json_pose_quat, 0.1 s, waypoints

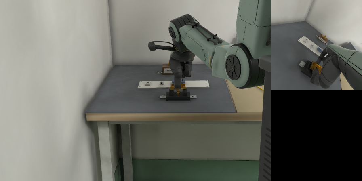R 597 -21 862, 2 0 -100, 91 -42 2, 13, tips 22 34 129, 23 77 131, 8 55 75, -14 52 67. Camera -588 501 1300, 90 -28 -33, -31 -95 -5
{"arm": {"position": [0.597, -0.021, 0.862], "rotation": [0.005, 0.842, 0.540, 0.007], "gripper": 0.013, "thumb": [0.022, 0.034, 0.129], "index": [0.023, 0.077, 0.131], "middle": [0.008, 0.055, 0.075], "ring": [-0.014, 0.052, 0.067]}}

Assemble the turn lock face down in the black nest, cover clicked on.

{"arm": {"position": [0.597, -0.021, 0.857], "rotation": [0.029, 0.839, 0.544, 0.017], "gripper": 0.000, "thumb": [0.022, 0.039, 0.126], "index": [0.025, 0.070, 0.128], "ring": [-0.014, 0.051, 0.068]}}
